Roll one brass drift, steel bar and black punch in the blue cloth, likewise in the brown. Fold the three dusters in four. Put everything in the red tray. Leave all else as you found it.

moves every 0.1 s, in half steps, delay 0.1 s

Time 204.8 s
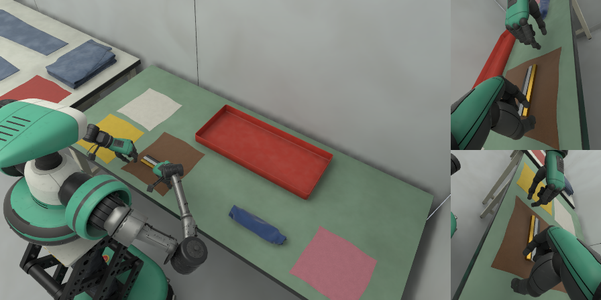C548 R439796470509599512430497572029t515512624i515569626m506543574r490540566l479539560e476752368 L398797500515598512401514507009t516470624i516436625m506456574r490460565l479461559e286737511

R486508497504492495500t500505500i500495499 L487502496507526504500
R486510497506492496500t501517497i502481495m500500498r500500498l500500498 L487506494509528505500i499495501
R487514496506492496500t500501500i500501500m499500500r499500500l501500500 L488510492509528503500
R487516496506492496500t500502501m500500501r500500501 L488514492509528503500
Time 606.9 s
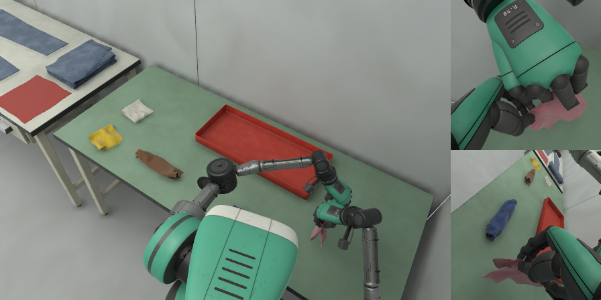C548 R589760402512598516420500561000t515540624i523554625m506552625r490543556l478542551e609763317 L603760420505600507421500561000t516465624i524450625m506452625r490457556l478458551e501725427

R498496537503500499500 L498498537501498498500
R498498537503500499500 L497498539503498499500
R499498534503500499500 L499498535503500499500
R501498530503500499500 L499498529503500499500
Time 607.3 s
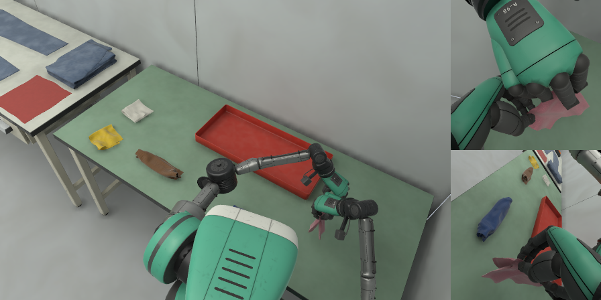C548 R589759410513598517420500560000t515540624i523554625m506552625r490543556l478542551e608761323 L602759428506600507420500560000t516465624i524450625m506452625r490457556l478458551e501725427

R499498521 L499500521
R499500515503500499500 L499500516
L499500508
R499498502
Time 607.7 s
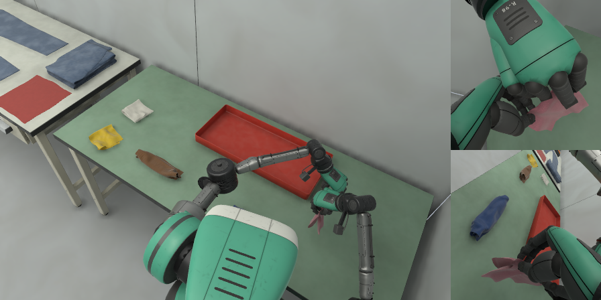C548 R589759415513597518420500560000t515540624i523554625m506552625r490543556l478542551e607759326 L602759432506600508420500560000t516465624i524450625m506452625r490457556l478458551e502724427

hold
hold
L500498500
R500498500 L500496500
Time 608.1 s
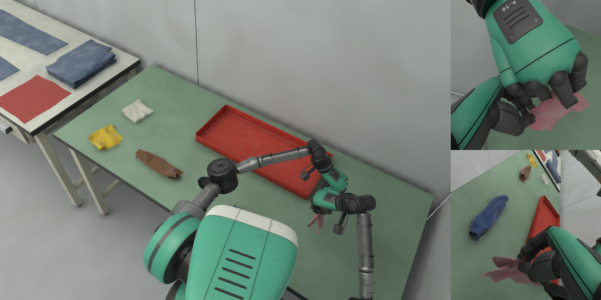C548 R589759415514597518420500560000t515540624i523554625m506552625r490543556l478542551e607759326 L602759432506599508420500560000t516465624i524450625m506452625r490457556l478458551e502724426

R500496500e499508508 Le498498506
Re502514513 Le497506509
Re507520517 L498500499e498516512
R500496500e510522520 Le500520513
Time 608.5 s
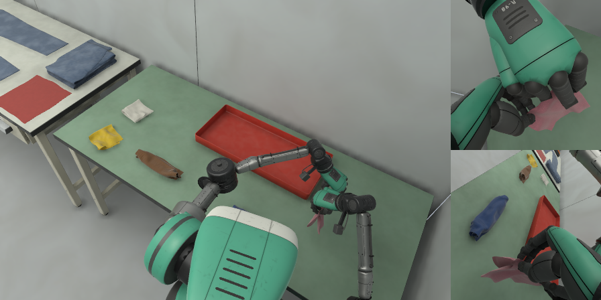C548 R589759415513597518420500560000t515540624i523554625m506552625r490543556l478542551e607761328 L602759432506599508420500560000t516465624i524450625m506452625r490457556l478458551e502725427

Re511524525 Le502524513
Re512526527 Le504526514
Re512526527 Le504526514
R498498499e512526527 L500498500e504526514
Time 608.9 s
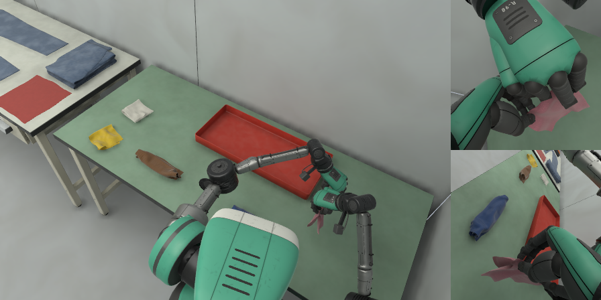C548 R589759415514597518420500560000t515540624i523554625m506552625r490543556l478542551e609766332 L602759432506599508420500560000t516465624i524450625m506452625r490457556l478458551e502729430

R498500499e511522523 Le504524512
Re508518520 L499500502e503520510
R501500498 L500500500e504514506
hold
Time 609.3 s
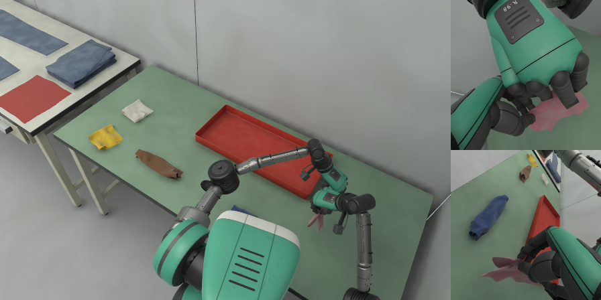C548 R589759415514597518420500560000t515540624i523553625m506552625r490543556l478542551e612771337 L602759432506599508420500560000t516465624i524450625m506452625r490457556l478458551e503734432

hold
R498498499
L498502499
hold
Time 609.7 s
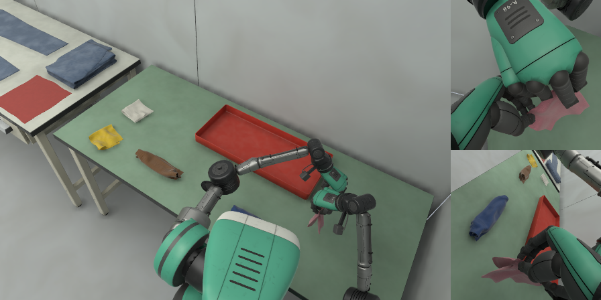C548 R589759415514597518420500560000t515540624i523554625m506552625r490543556l478542551e612771337 L602759432506599508420500560000t516465624i524450625m506452625r490457556l478458551e503735433

hold
hold
hold
hold
hold
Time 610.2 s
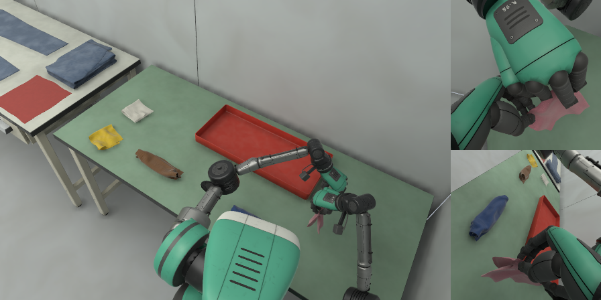C548 R589759415514597518420500560000t515540624i523554625m506552625r490543556l478542551e612771337 L602759432506599508420500560000t516465624i524450625m506452625r490457556l478458551e503735433

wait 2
B501501500
B505504501
R500500500 B512508503
B519514505
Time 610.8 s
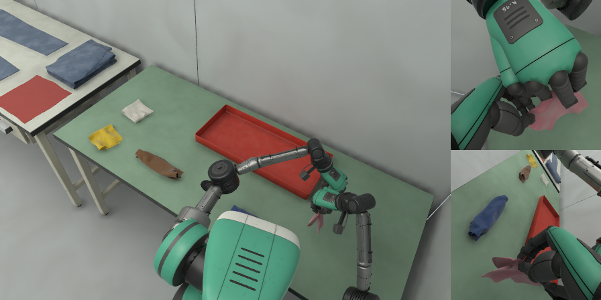C548 R589759416514597519420500560000t515540624i523554625m506552625r490543556l478542551e612771338 L602759433506599508420500560000t516465624i524450625m506452625r490457556l478458551e503735434

B526519507
B531522508
B534524509
B533524509
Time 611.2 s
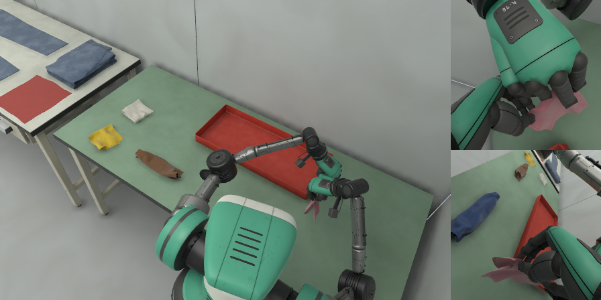C548 R587759431513597519419500559000t515540624i523554625m506552625r490543556l478542551e612771352 L600759449506599508419500558000t516465624i524450625m506452625r490457556l478458551e502735445

B532523508
B529521507
B524518506
B517513505
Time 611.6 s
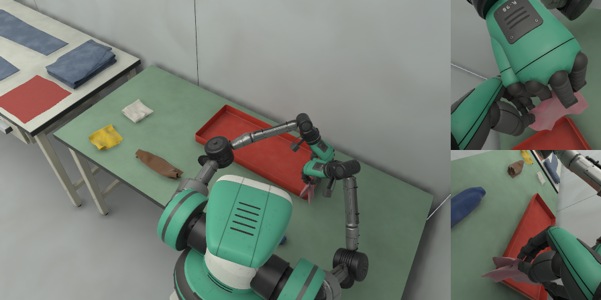C548 R585759449513597519418500557000t515540624i523554625m506552625r490543556l478542551e611771371 L597759467506600508418500557000t516465624i524450625m506452625r490457556l478458551e499735462

B509507503
hold
hold
hold
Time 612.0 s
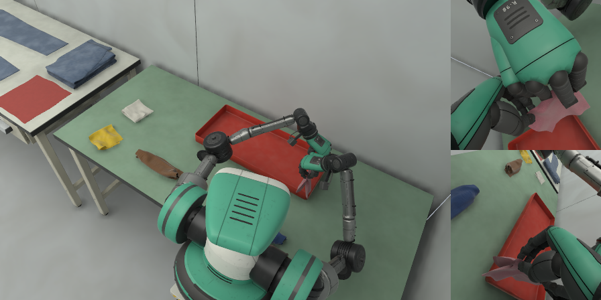C548 R584759454513597519417500556000t515540624i523554625m506552625r490543556l478542551e611771378 L596759472506600508417500556000t516465624i524450625m506452625r490457556l478458551e498735467

hold
hold
hold
hold
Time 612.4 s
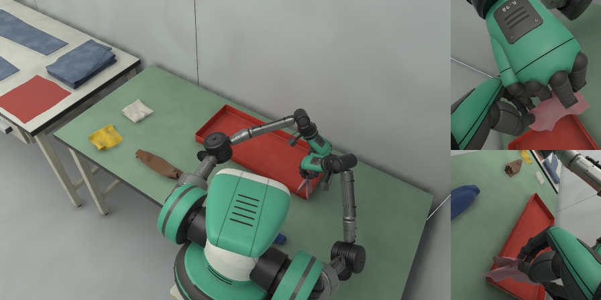C548 R584759454513597519417500556000t515540624i523554625m506552625r490543556l478542551e611771377 L596759472506600508417500556000t516465624i524450625m506452625r490457556l478458551e498735467

hold
hold
hold
hold
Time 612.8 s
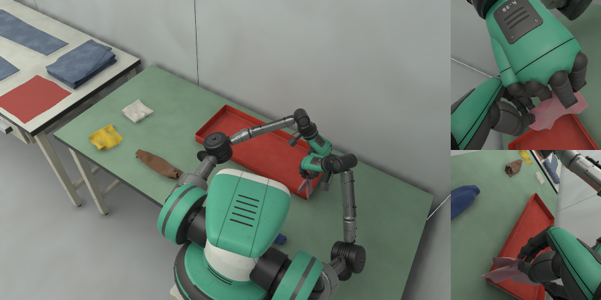C548 R584759454513597519417500556000t515540624i523554625m506552625r490543556l478542551e611771377 L596759471506599508417500556000t516465624i524450625m506452625r490457556l478458551e498735467

hold
hold
hold
hold
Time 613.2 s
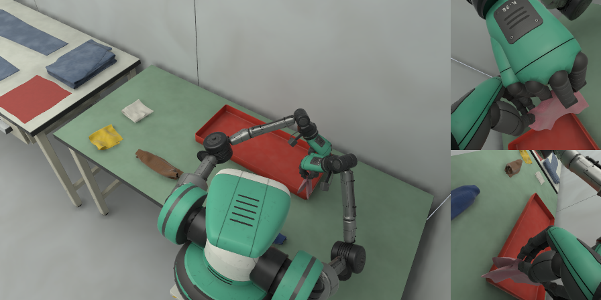C548 R584759454513597519417500556000t515540624i523554625m506552625r490543556l478542551e611771377 L596759471506599508417500556000t516465624i524450625m506452625r490457556l478458551e498735467

hold
hold
hold
hold
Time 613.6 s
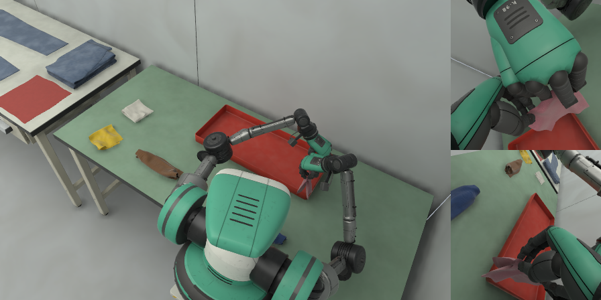C548 R584759454513597519417500556000t515540624i523554625m506552625r490543556l478542551e611771377 L596759471506599508417500556000t516465624i524450625m506452625r490457556l478458551e498735467

hold
hold
hold
hold
